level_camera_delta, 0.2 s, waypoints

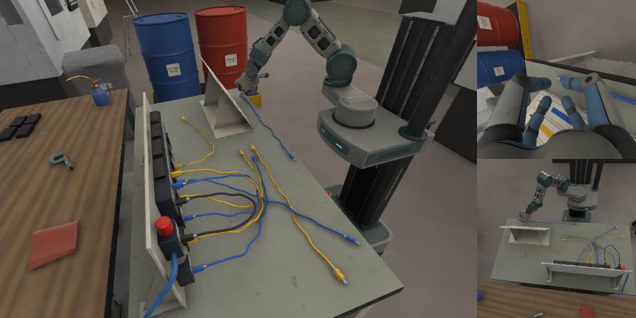R 3 572 1267, -20 77 60, -49 45 -75, 34, tips 0 -27 157, 27 0 158, 0 26 158, -27 0 158. Base. Camera 632, -4 65 76, 100 6 0

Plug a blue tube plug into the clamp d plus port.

R499521512500504500501t500499500i501500500m500500500r500500500 B500500500
